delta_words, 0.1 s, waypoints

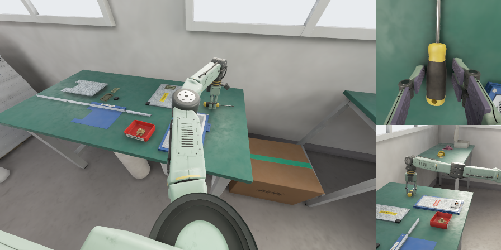R 158 508 667, 0 100 0, -3 0 -100, 46. Base. Head 13 47. Camera 530, 0 73 68, 100 0 0

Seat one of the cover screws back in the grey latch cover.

R left 7 up 53 near 12 tipaway 0 close 5 B500500500 E504500
